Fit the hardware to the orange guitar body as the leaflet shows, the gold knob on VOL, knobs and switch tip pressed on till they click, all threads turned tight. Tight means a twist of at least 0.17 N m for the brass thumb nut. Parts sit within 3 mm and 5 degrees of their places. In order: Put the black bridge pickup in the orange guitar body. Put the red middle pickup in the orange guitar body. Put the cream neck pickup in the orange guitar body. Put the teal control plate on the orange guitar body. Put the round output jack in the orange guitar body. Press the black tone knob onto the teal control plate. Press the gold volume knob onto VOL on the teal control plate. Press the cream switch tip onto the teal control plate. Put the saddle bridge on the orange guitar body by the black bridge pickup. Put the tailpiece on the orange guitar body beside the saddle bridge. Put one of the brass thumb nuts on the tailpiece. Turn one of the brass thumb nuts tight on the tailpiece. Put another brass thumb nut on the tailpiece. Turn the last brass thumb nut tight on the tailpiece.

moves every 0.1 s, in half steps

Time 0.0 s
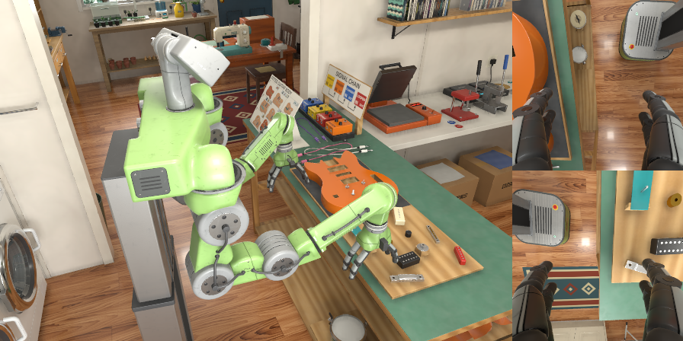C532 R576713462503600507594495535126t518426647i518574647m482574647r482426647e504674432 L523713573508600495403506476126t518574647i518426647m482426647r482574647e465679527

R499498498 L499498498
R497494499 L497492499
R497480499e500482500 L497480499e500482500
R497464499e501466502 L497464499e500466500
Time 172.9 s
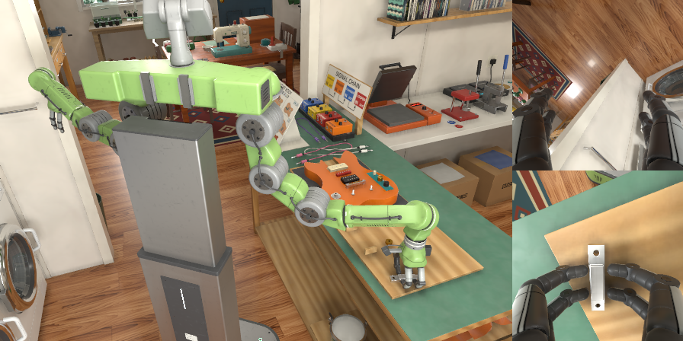C532 R607737466500600500499500600022t518481630i518520630m482519630r482481631e536683493 L287664650495584554453546425126t518574647i518426647m482426647r482574647e348645578

Rt500502500i500495500m500495500r500505500
Rt500502500i500495500m500495500r500505500
Rt500502500i500500501m500500501r500500499
Rt500500499i500497499m500497499r500503498
Rt500503497i500492495m500492495r500509495
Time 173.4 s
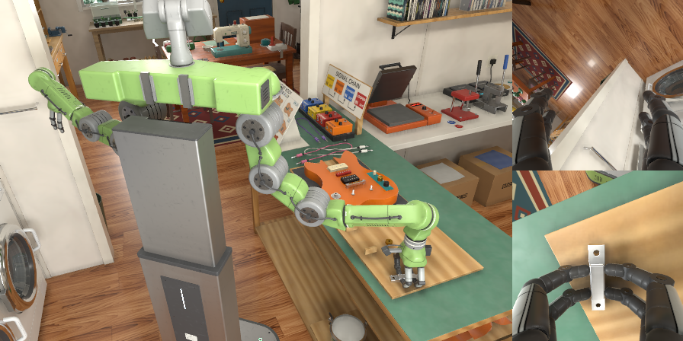C532 R607736466500600500499500600018t518483630i518517631m482517631r482483631e536683493 L287664650495584554453546425126t518574647i518426647m482426647r482574647e348645578

Rt500507496i500486492m500486492r500514493
Rt500508496i500487492m500486492r500515492
Ri500488494m500487493r500514493
hold
hold
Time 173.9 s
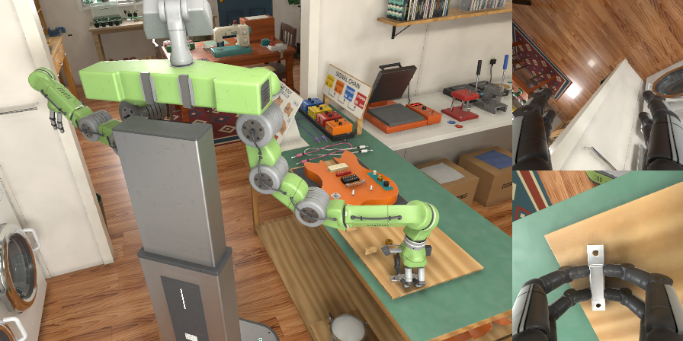C532 R607737466500600500499500600015t518484629i518515630m482515630r482485630e536683493 L287664650495584554453546425126t518574647i518426647m482426647r482574647e348645578

R502488499
R502474499
R499456503
R499440510500498500500
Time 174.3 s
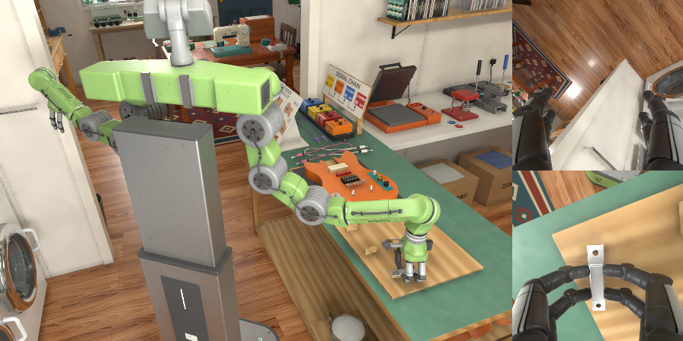C532 R607731466500600500499500600015t518484630i518515630m482515630r482485630e536682493 L287663650494584554453546425126t518574647i518426647m482426647r482574647e348645578

R498428532500496500500
R495426554501494502500
R494442576501492502500
R491464591501492502500
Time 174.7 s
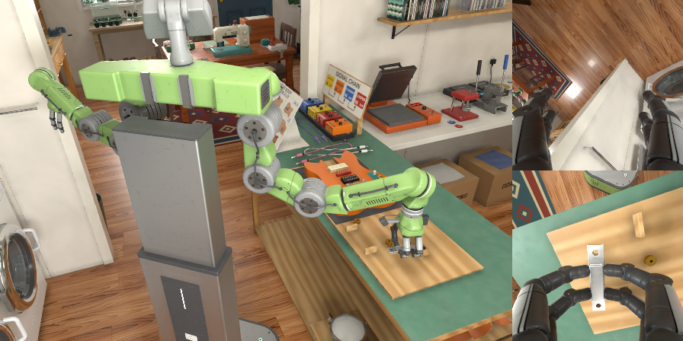C532 R606716479500600500494500600015t518484630i518515630m482515630r482485630e535677497 L287663650494584554453546425126t518574647i518426647m482426647r482574647e348645578

R491482598501492502500
R490494601501492502500
R490500601501490502500
R490500601501490502500
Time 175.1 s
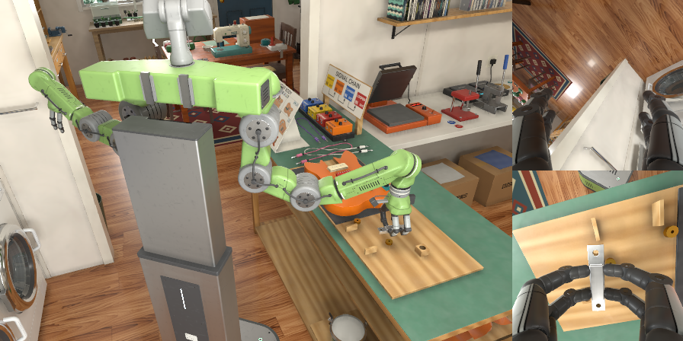C532 R603714502500600499488501599015t518484630i518515630m482515630r482485630e531677505 L287664650494584554453545425126t518574647i518426647m482426647r482574647e348645578

R490500601503490501500
R489500599502490499500
R489500599500490500500
R489500599501490502500
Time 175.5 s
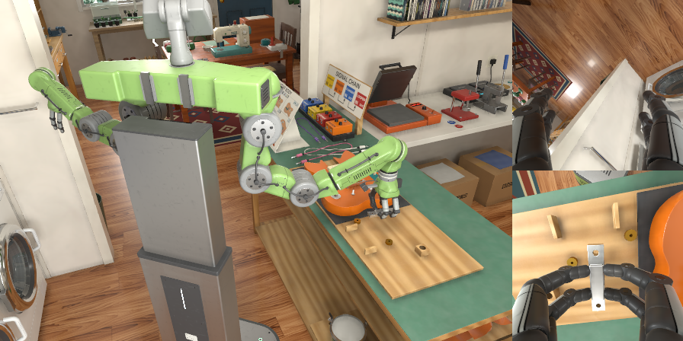C532 R601715524500600499480501598015t518484630i518515630m482515630r482485630e529678512 L287664650494584554453545425126t518574647i518426647m482426647r482574647e348645578

R489500599503490501500
R489500599503492501500
R490498601503492501500
R489498599503492501500
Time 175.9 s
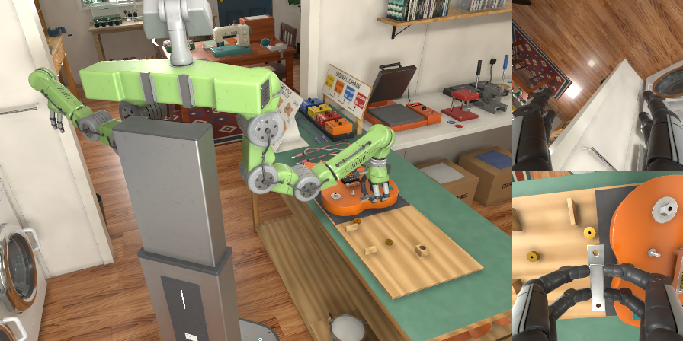C532 R598715547500600499474501597015t518484630i518515630m482515630r482485630e531678519 L287664650494584554453545425126t518574647i518426647m482426647r482574647e348645578

R491500594502492499500
R491500587502494499500
R493500570503496501500
R496500551
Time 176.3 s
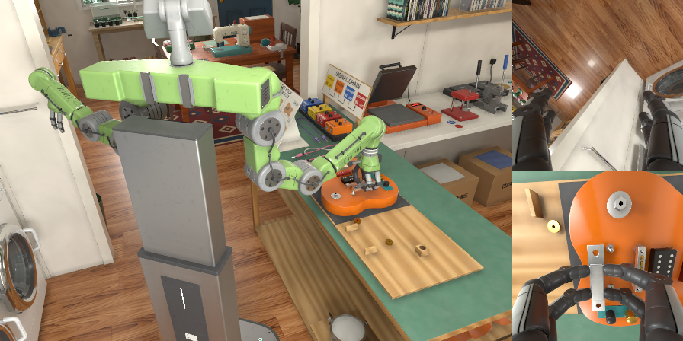C532 R596715565499600499470500595015t518484630i518515630m482515630r482485630e534678528 L287664650495584554453545425126t518574647i518426647m482426647r482574647e348645578

R498502532502498499500
R498502520
R500500512
R501500506
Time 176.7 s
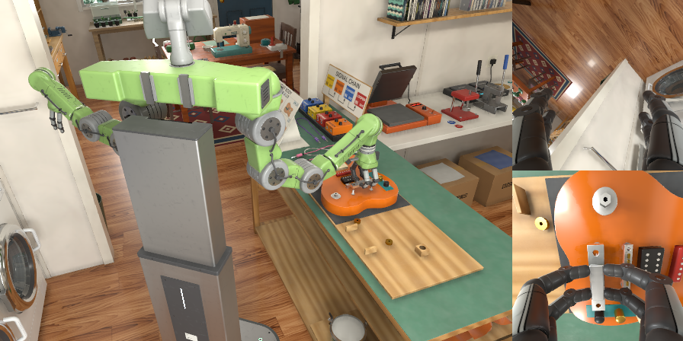C532 R596715569500600500470500595015t518484630i518515630m482515630r482485630e534679530 L287664650495584554453546425126t518574647i518426647m482426647r482574647e348645578

R501500502
hold
hold
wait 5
R501500497
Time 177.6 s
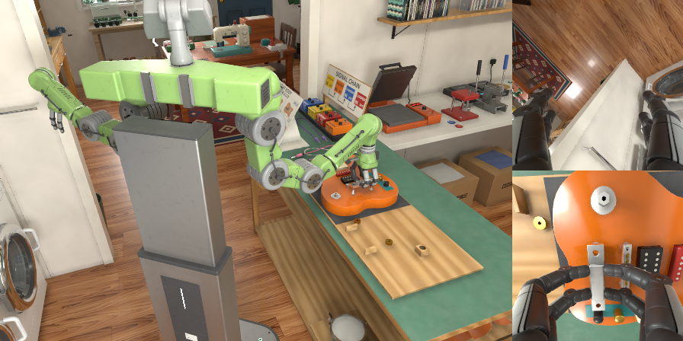C532 R596716570500600500470500595015t518484630i518515630m482515630r482485630e534679531 L287664650495584554453546425126t518574647i518426647m482426647r482574647e348645578

R501504497
R501508497
R501510497
R501510497501498502500
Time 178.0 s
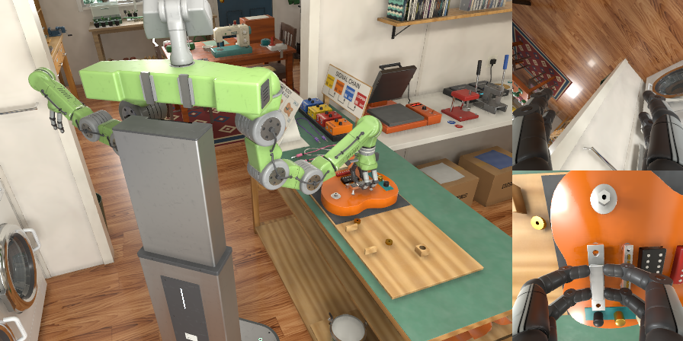C532 R596717570500600500470500595015t518484630i518515630m482515630r482485630e534680530 L287664650495584554453546425126t518574647i518426647m482426647r482574647e348645578

R501512497
R501512497500500500500
R501510497e496498498 Le500502500
R501510497
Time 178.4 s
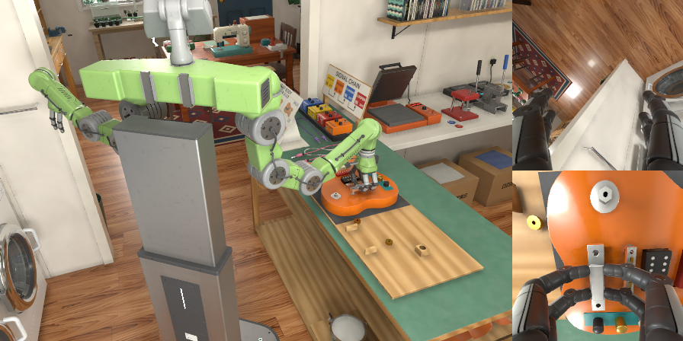C532 R595720570499600500469500595015t518484630i518515630m482515630r482485630e534680530 L287664650495584554453546425126t518574647i518426647m482426647r482574647e348645578

R501510497
R501512497
R501510497
R501510497
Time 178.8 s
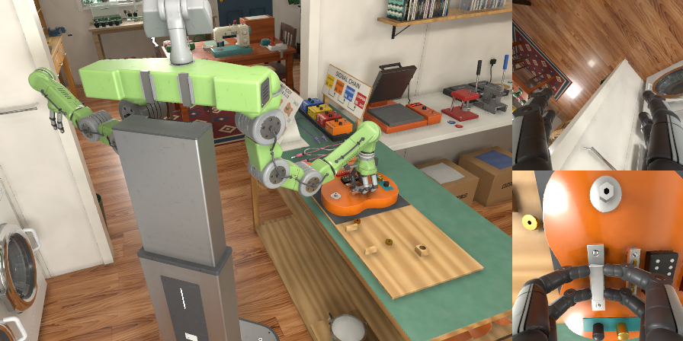C532 R595723570499600500469500595015t518484630i518515630m482515630r482485630e533681530 L287664650495584554453546425126t518574647i518426647m482426647r482574647e348645578

R502508499
R501508497
R501506497
hold
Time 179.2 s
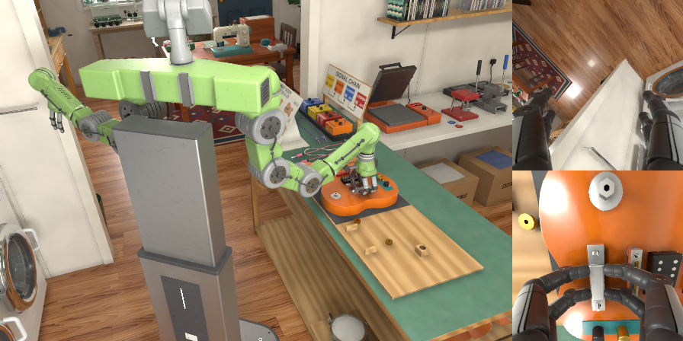C532 R595724570500600500469500595015t518484629i518515630m482515630r482485630e533682530 L286664650495584554453546425126t518574647i518426647m482426647r482574647e348645578

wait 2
Rt500505497i500490495m500489494r500510495
Rt500502499i500496498m500496498r500504498
Rt500499500i500501500m500501500r500499500
Rt500499500
Rt500498500i500502500m500502500r500498500
Rt500497500i500502500m500502500r500498500
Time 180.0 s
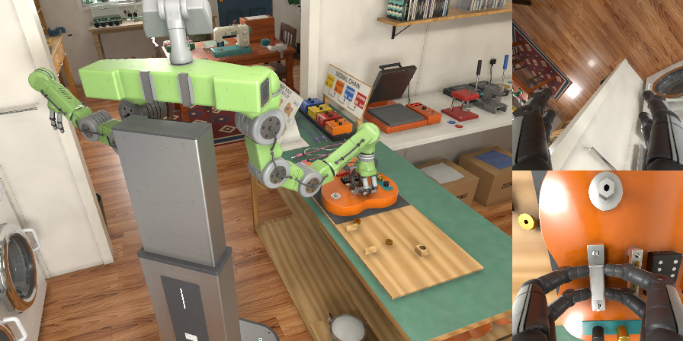C532 R595724570500600500469500595018t518482630i518516630m482517630r482483630e533682530 L286664650495584554453546425126t518574647i518426647m482426647r482574647e348645578

Rt500496500i500504500m500504500r500496500
R501502497t500498500i500504500m500504500r500497500
Ri500504500m500504500
Ri500504501m500504501
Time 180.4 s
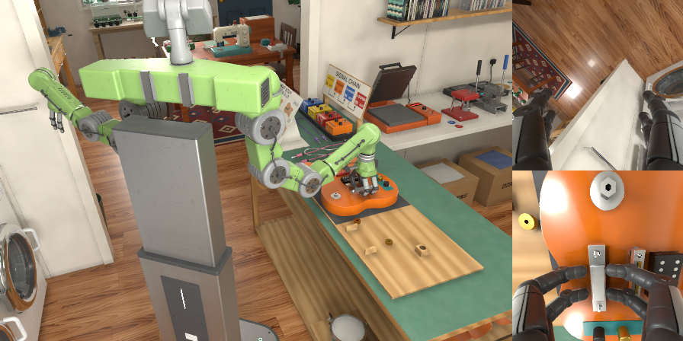C532 R596724569500600500469500595024t518479629i518519629m482519629r482479630e533682529 L287664650495584554453546425126t518574647i518426647m482426647r482574647e348645578

hold
hold
Ri500503501m500503501
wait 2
Rm500503501
hold
Ri500503502
hold
Rm500503502
hold
R500500500t500497500i500506501m500506501r500497500
R500488500t500497501i500508501m500507501
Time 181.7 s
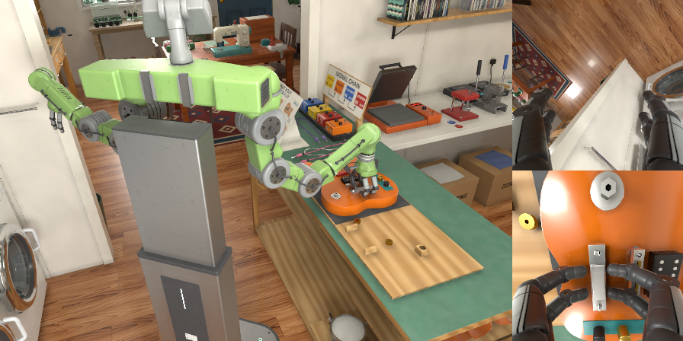C532 R596724569500600500469499595027t518479629i518521631m482522631r482479630e533682530 L287664650495584554453546425126t518574647i518426647m482426647r482574647e348645578

R501476497499498498500t501497501i500508501r500497500
R506468483504490491500i500504500
R512466465510480482500i500499499m500499499
R518472445512466477500i500497499m500497499
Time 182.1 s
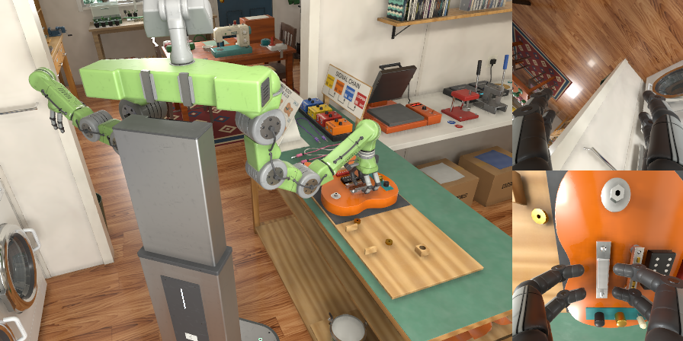C532 R597718567506600504462499592036t519476630i518528631m482527631r482476630e531682527 L287664650495584554453545425126t518574647i518426647m482426647r482574647e348645578

R523480433509452472500
R522488431502444473500i500498500
R517496431496440477500
R513500432490438480500
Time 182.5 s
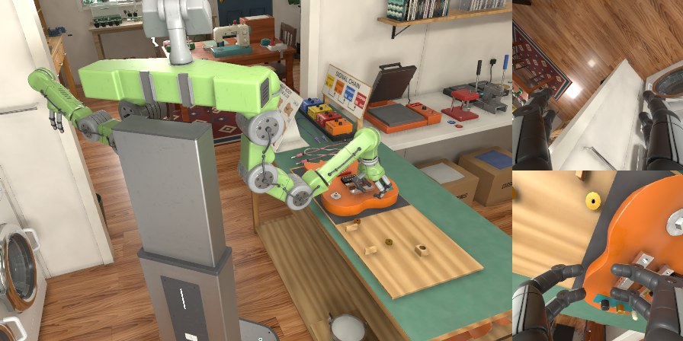C532 R601715552522597513429507570034t519475630i518525631m482525630r482476630e523687518 L286664650495584554453546425126t518574647i518426647m482426647r482574647e348645578

R508502432485436483500
R503502431482436490500
R500502430481436495500
R499504428481436500500
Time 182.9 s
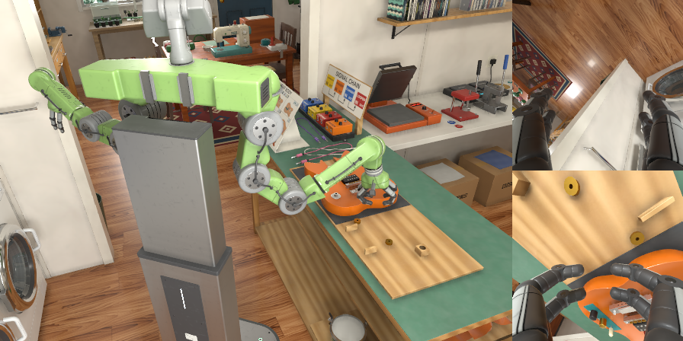C532 R602715540524596514407519533033t519475631i518525631m482525630r482476630e520687513 L287664650495584554453545425126t518574647i518426647m482426647r482574647e348645578

R499506428483436503500
R502508425486436511500
R502514425487438517500
R505522430491442520500
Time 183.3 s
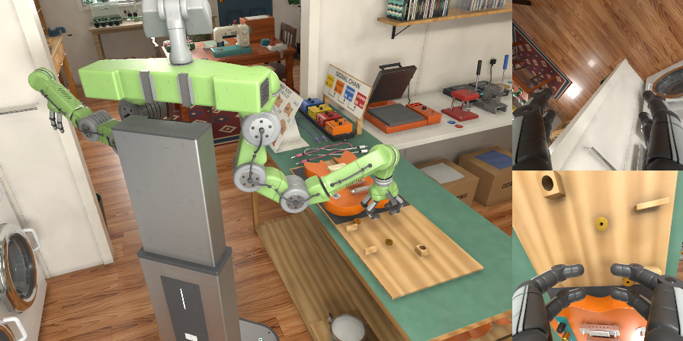C532 R602716524513598512403515484033t519475630i518525631m482525630r482476630e523681509 L286664650495584554453546425126t518574647i518426647m482426647r482574647e348645578

R506530436496448521500
R506532452499462517500
R505532469500474512500
R502526485501484506500
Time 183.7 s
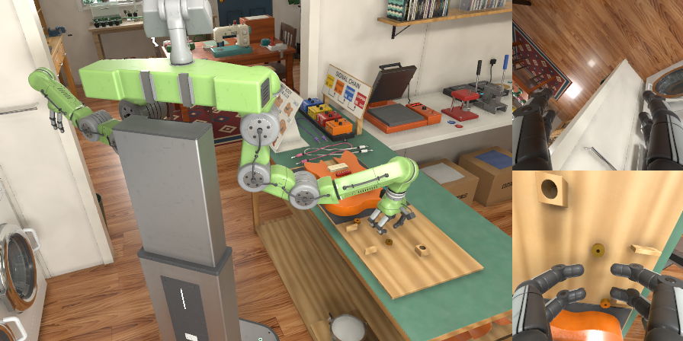C532 R603724512495599511414501450033t519475630i518525631m482525630r482476630e531677507 L287663650495584554453546425126t518574647i518426647m482426647r482574647e348645578

R500518493501490502500
R500514496500494500500
R501510497500496500500
R501504497
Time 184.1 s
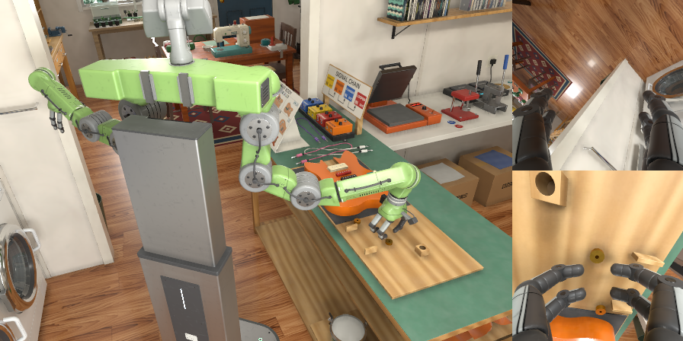C532 R603727511493599511416500445033t519475630i518525631m482525630r482476630e531677506 L287664650495584554453546425126t518574647i518426647m482426647r482574647e348645578

hold
hold
hold
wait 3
R501520497
